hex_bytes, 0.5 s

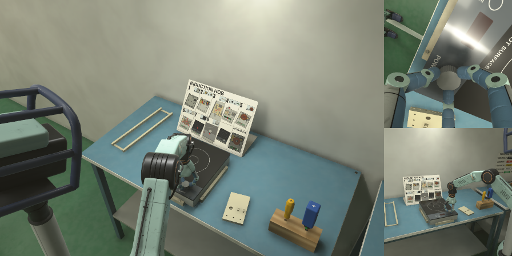R -80 1110 935, 0 100 -1, 56 1 83, 30, tips 0 -21 146, 20 12 146, -20 12 146. Base. Camera 1201, -3 64 77, 100 4 0

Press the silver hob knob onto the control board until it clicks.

8017FD84C800800800E798008BF76772578370E8D3788718800800800
